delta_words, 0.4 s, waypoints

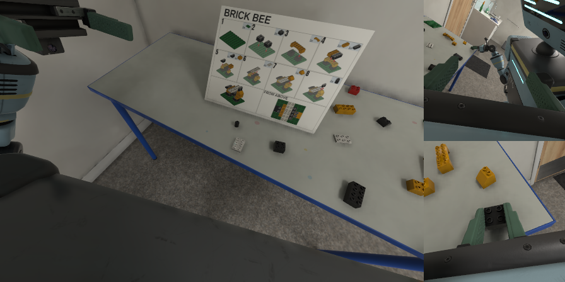R 614 429 -55, 56 55 62, 74 0 -67, 30. L -155 91 215, 91 7 -41, -37 -33 -87, 110. Base. Camera 452, 0 84 54, 100 0 0

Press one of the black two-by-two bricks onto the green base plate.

R left 2 up 60 away 33 tipaway 0 close 30 L right 0 B500500500
